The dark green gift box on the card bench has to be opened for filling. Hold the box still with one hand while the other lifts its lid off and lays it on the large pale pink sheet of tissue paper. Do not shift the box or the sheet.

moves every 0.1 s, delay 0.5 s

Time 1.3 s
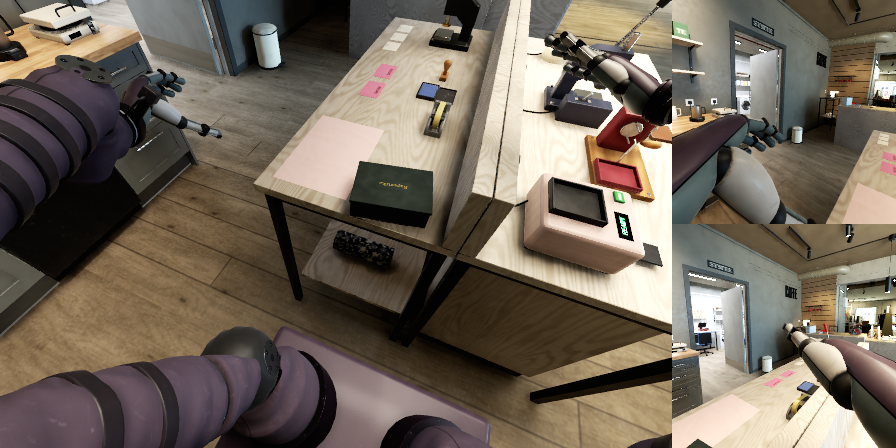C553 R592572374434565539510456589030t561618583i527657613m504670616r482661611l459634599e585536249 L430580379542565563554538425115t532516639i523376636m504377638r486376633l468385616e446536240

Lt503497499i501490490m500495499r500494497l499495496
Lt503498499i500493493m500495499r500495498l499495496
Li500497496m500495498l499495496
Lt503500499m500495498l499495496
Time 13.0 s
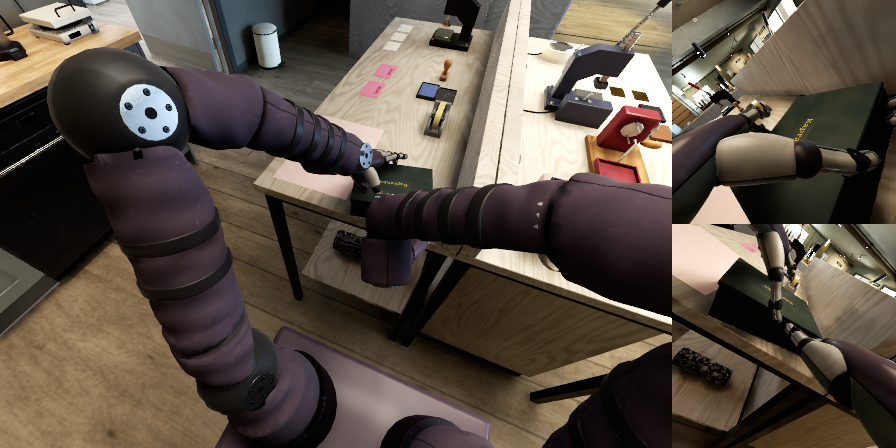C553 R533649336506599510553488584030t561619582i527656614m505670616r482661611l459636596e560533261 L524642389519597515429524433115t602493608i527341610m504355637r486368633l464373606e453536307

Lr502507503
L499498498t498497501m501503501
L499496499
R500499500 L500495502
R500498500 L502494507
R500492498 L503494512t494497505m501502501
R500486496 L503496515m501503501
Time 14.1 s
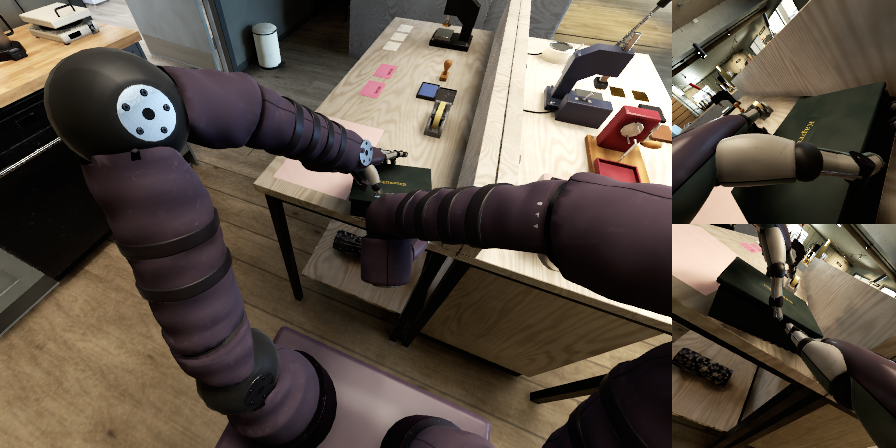C553 R533649337506599510553488584030t561619582i527656614m504670616r482661611l459636596e560533261 L525640390519597515429524434115t602497607i527341610m503363641r486378638l464373606e453536307

R503500515 L500500501
R502507512 L499500500t499494509r503506502
R502511506 L498501500t507490497m503509504r504509503
R501512502 L499496499t508488494r503509503
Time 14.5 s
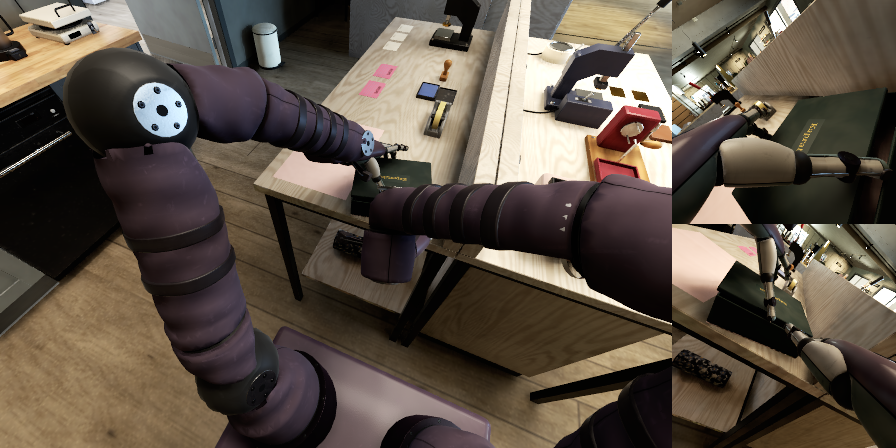C553 R533644336506599510553488584030t561619582i527656614m505670616r482661611l459636596e563532257 L525639395519597515429524433115t601501610i527341610m503365642r486378638l464373606e454537310

R500509499 L498484501t508486491m501504502r501503501
L494471505t504496495m500499500r500498500
L485463517501502500500t504500495
Ri501502497m499498503 L477462527501504500500t504501495
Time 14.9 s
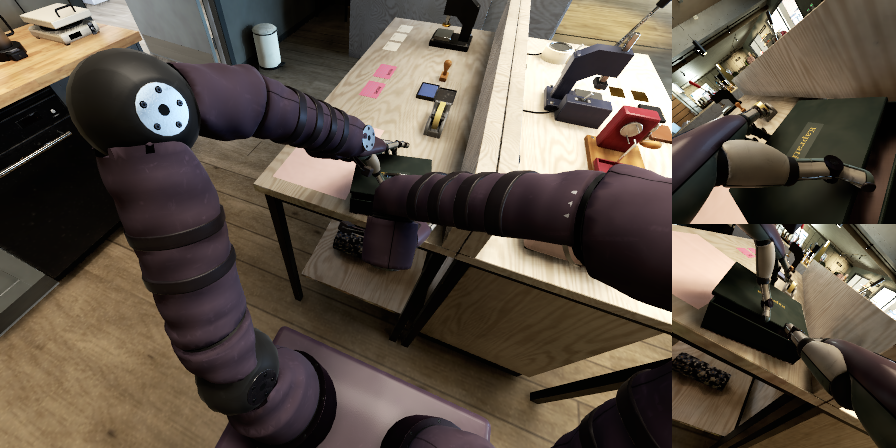C553 R534643341506599510553488584030t561619582i527656614m505670616r482661611l459636596e563533260 L526638396519597514430523433115t591501616i527341610m501362641r484375637l464373606e454538311

Ri501502496 L479473524500504500500
R500501499i501502496m499497504 L488485513t504499496
Ri501502495 Lt504499496
Rm500497503 Lt504498495
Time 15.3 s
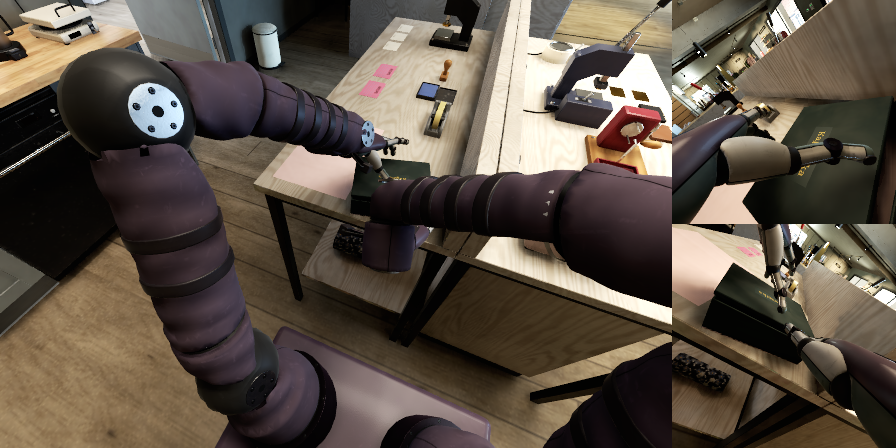C553 R534646341507599511553487584031t561619582i527658612m505672614r482661611l459636596e561533262 L525634397519597515429524433115t603488607i527341610m504369644r487381639l464373606e453537308

Ri501501496 Lt504498495
R500499499500500500500i500500501m500497504 Lt503504499m501494497r499498498
Rm499496505 Lt503500500m501493497r499493497
Rm499495505 Lt503501499m501493496r499493497
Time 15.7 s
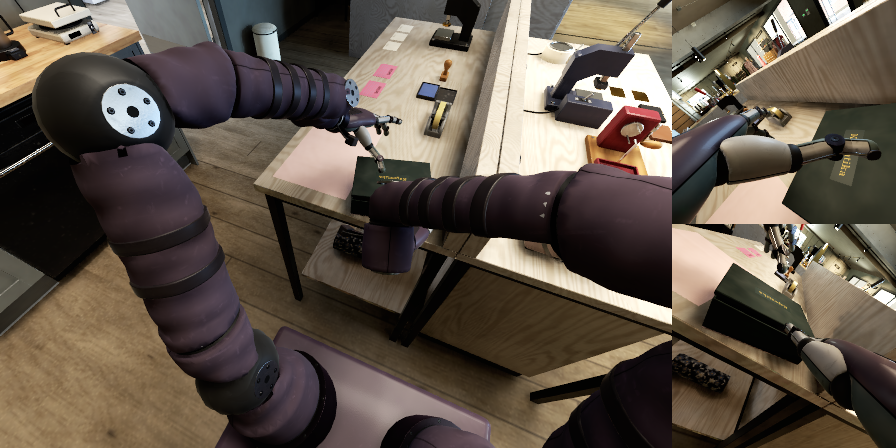C553 R534646341507599512553486584032t561619582i527658612m504672614r482661611l459636596e561533262 L519624404519597514427524436115t608489602i527341610m503368644r487380639l464373606e448538309

Lt503501499m500493496r499493497
Rm500496504 Lt501502500m500493496r499493497
Lt501502501m500493496r499493497
Rm500496504 Lt501502501m500493496r499494497
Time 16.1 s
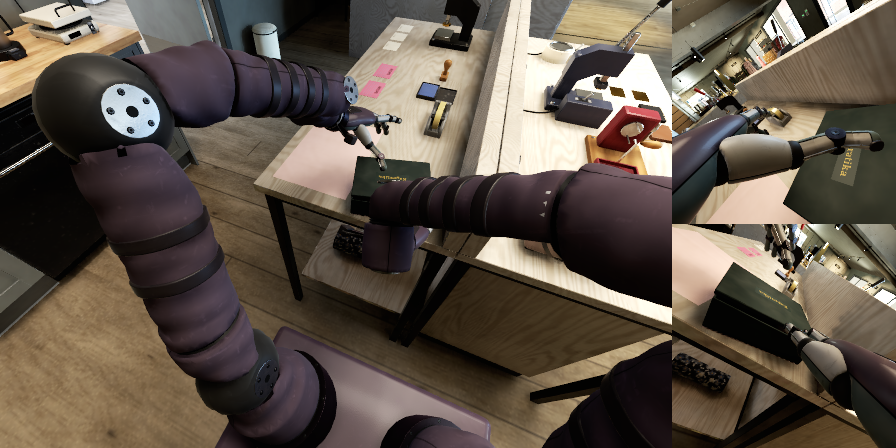C553 R534646341507599511553487584033t561619582i528660607m504673614r482661611l459636596e561533262 L519624404519597514427524436115t613487597i527341610m503366643r487379639l464373606e448538309

Lm500493496
Rm500496505 Lt501502500m500494495r500497498
Rm500496506 Lm500495496r500497498
Rm500496505 Lt500502500m500496496r500497498
